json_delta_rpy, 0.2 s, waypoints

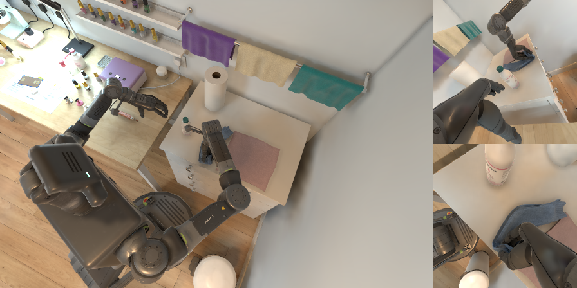R 423 -32 351, -60 -36 -71, 61 37 -70, 2, tips 16 41 123, 21 58 126, 4 58 125, -13 54 121, -28 56 109. L 392 280 431, 11 -14 -98, -63 75 -18, 96, tips 15 12 123, 21 -106 124, 4 -106 125, -13 -107 122, -28 -104 102. Base. Camera 148 -302 1397, 33 25 -91, 69 -73 5

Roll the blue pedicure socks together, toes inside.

{"right": {"position": {"x": -1.0, "y": 0.4, "z": 4.7}, "rotation": {"roll": 0.8, "pitch": -1.6, "yaw": 0.0}, "grip": 0.17, "thumb": {"thumb_x": -1.0, "thumb_y": -10.1, "thumb_z": 1.5}, "index": {"index_x": -0.1, "index_y": 4.0, "index_z": -0.5}, "middle": {"middle_x": 0.0, "middle_y": 4.5, "middle_z": 0.5}, "ring": {"ring_x": 0.5, "ring_y": 6.7, "ring_z": 0.0}, "little": {"little_x": 0.5, "little_y": 7.2, "little_z": 0.0}}, "left": {"position": {"x": -0.2, "y": 0.0, "z": 0.1}}, "base": {"forward": 0.1, "left": 0.0, "turn_left": 0.0}}
